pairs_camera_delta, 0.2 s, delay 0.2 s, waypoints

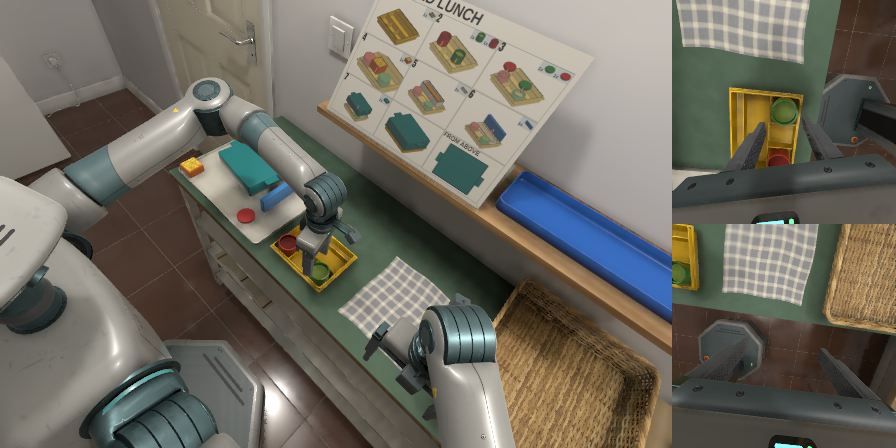R 113 286 601, -12 59 80, 72 60 -34, 128. L -52 95 859, -11 59 80, -48 67 -56, 67. Base. Camera 825, 11 -59 -80

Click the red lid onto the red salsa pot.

R: position x=+0 y=-1 z=+0 rotation rx=+0.0 ry=+0.1 rz=-0.1 | L: position x=-68 y=-55 z=+22 rotation rx=+2.0 ry=-11.0 rz=-15.1 | base forward=+0 left=+0 turn_left=+0.0
